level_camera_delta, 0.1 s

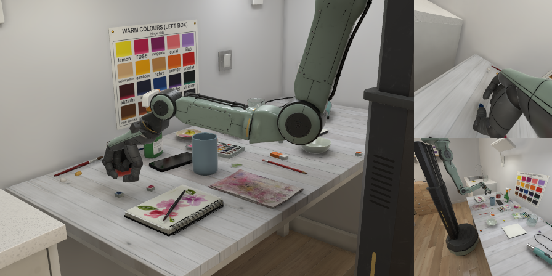R -247 502 1188, -13 98 -14, -80 -2 60, 12, tips 22 35 129, 23 79 131, 8 53 90, -13 48 80. Base. Camera 557, -1 31 95, 100 2 0

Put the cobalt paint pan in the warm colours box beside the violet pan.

R499515501500509499500t500500500i500499500m500500500r500500500
